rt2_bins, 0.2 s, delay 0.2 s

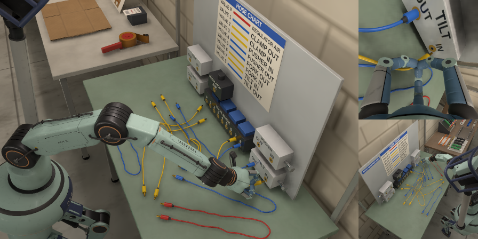R 767 -48 39, 67 29 -69, 66 -66 36, 1, tips 0 -10 133, 5 3 130, -9 6 133. Base. Camera 485 -798 1105, 1 72 -70, 100 -2 0

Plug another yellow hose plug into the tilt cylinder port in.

0 130 128 127 127 128 133 255 128 128 128 128 128 128 128 128 128 128 128 128
